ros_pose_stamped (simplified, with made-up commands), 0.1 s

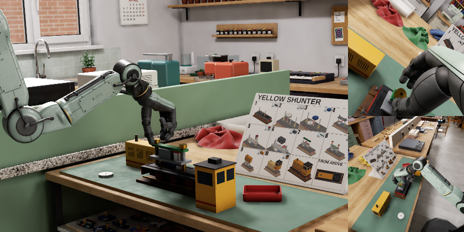R 582 -184 159, 5 -1 -100, 99 -16 5, 34, tips 24 27 149, 31 80 150, 8 80 150, -13 49 79. Camera -829 -1330 532, 78 60 -17, 60 -80 -4
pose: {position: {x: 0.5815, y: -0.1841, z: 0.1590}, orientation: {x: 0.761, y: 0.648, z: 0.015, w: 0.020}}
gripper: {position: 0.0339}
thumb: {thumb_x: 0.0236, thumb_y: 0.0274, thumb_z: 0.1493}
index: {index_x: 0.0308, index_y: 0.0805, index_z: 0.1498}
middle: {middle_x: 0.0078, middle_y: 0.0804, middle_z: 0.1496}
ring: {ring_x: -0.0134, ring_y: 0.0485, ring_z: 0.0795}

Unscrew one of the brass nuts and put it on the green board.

pose: {position: {x: 0.5699, y: -0.2014, z: 0.1589}, orientation: {x: 0.761, y: 0.648, z: 0.016, w: 0.022}}
gripper: {position: 0.0292}
thumb: {thumb_x: 0.0176, thumb_y: 0.0324, thumb_z: 0.1483}
index: {index_x: 0.0308, index_y: 0.0809, index_z: 0.1500}
middle: {middle_x: 0.0080, middle_y: 0.0805, middle_z: 0.1498}
ring: {ring_x: -0.0134, ring_y: 0.0484, ring_z: 0.0790}
